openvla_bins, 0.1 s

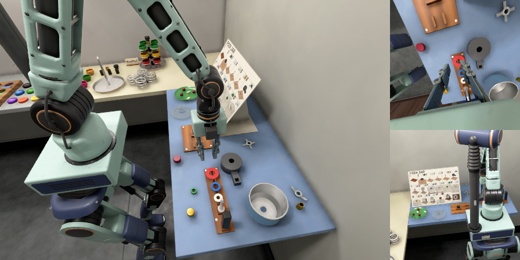R 47 83 646, 5 71 71, 99 -14 7, 32. Base. Camera 1435, -5 -71 -70

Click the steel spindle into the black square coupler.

132 139 113 128 128 128 59 128 128 128
